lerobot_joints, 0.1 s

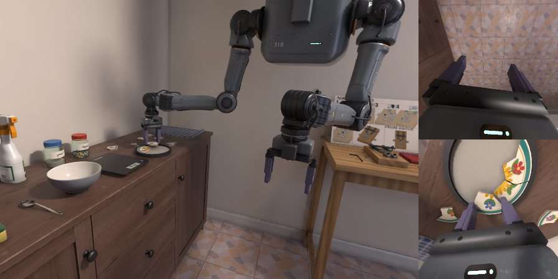R joints 2 4 60 89 8 -93 44, 235 -617 844, 0 0 -100, 92 -39 0, 54. L joints 8 -3 -19 94 -1 -103 21, 454 96 909, 0 0 -100, 0 100 0, 94. Torso joints 556. Base. Camera 1053 193 1171, -84 -48 -26, -51 86 5
{"right_j1.pos": 1.7, "right_j2.pos": 3.9, "right_j3.pos": 60.4, "right_j4.pos": 89.0, "right_j5.pos": 8.0, "right_j6.pos": -93.0, "right_j7.pos": 44.5, "right_grip.pos": 57, "left_j1.pos": 8.1, "left_j2.pos": -3.1, "left_j3.pos": -19.5, "left_j4.pos": 94.1, "left_j5.pos": -0.9, "left_j6.pos": -102.7, "left_j7.pos": 20.6, "left_grip.pos": 100, "t1.pos": 556.2, "forward.pos": 0.0, "left.pos": 0.0, "turn_left.pos": 0.0}

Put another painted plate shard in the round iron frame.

{"right_j1.pos": 1.8, "right_j2.pos": 3.9, "right_j3.pos": 60.5, "right_j4.pos": 88.3, "right_j5.pos": 7.9, "right_j6.pos": -92.3, "right_j7.pos": 44.4, "right_grip.pos": 46, "left_j1.pos": 8.1, "left_j2.pos": -3.1, "left_j3.pos": -19.5, "left_j4.pos": 94.1, "left_j5.pos": -0.9, "left_j6.pos": -102.7, "left_j7.pos": 20.6, "left_grip.pos": 100, "t1.pos": 556.2, "forward.pos": 0.0, "left.pos": 0.1, "turn_left.pos": 0.0}
